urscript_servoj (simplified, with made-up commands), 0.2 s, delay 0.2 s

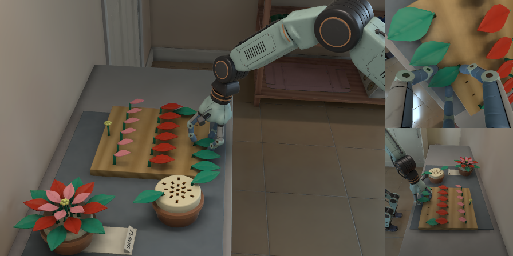R joints 31 46 80 20 36 12, 546 -301 55, 24 1 -97, 53 -84 12, 50, tips 0 -33 147, 28 16 147, -29 17 147. Torso joints 254. Base. Camera 514 913 976, 5 -81 -59, -100 -7 2
servoj([0.5328, 0.8001, 1.3958, 0.3472, 0.6363, 0.2181])
rq_move(165)
set_thumb([0.000, -0.033, 0.147])
set_index([0.028, 0.016, 0.147])
set_middle([-0.029, 0.017, 0.147])
set_torso([0.254])
set_base([0.000, 0.000, 0.0000])

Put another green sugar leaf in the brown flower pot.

servoj([0.5333, 0.7998, 1.3964, 0.3480, 0.6357, 0.2172])
rq_move(179)
set_thumb([0.000, -0.030, 0.147])
set_index([0.025, 0.014, 0.147])
set_middle([-0.024, 0.014, 0.147])
